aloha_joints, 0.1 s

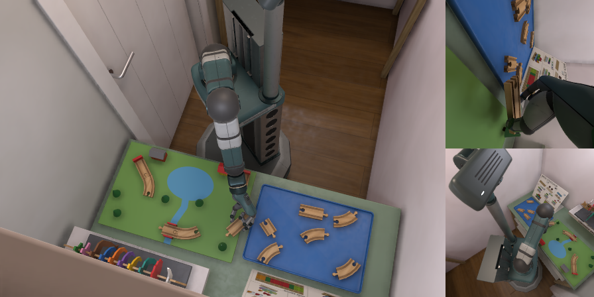R joints -68 52 126 -54 -60, 275 476 840, 67 27 -69, -37 93 0, 24, tips 15 20 124, 16 73 125, 6 45 63. Torso joints 682. Base. Camera 366 778 2308, -12 -38 -92, -86 51 -9
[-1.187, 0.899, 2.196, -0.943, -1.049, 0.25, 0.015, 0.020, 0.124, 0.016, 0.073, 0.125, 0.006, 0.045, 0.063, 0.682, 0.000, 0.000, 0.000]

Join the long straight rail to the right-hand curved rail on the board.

[-1.074, 0.896, 2.228, -0.972, -1.050, 0.10, 0.016, 0.033, 0.121, 0.017, 0.061, 0.123, 0.006, 0.045, 0.063, 0.682, 0.000, 0.000, 0.000]
